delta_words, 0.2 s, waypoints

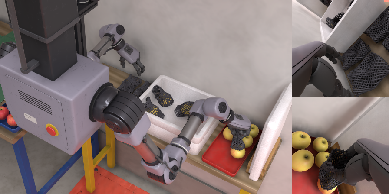R 425 1263 1121, 15 98 -9, 96 -12 26, 4, tips 14 36 125, 21 55 126, 5 55 125, -11 41 64, -27 38 58. L -26 1274 1544, 14 97 22, -85 0 52, 82, tips 15 2 124, 25 -95 125, 5 -95 125, -11 -40 66, -27 -37 60. Base. Camera 1376, 2 69 73, 100 -3 0

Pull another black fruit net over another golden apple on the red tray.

R right 1 down 12 near 7 tipaway 0 close 4t501503499i500498499m500499499r500500500l500500499 L right 0t500500499i500500500m500500500r500500500l500500499
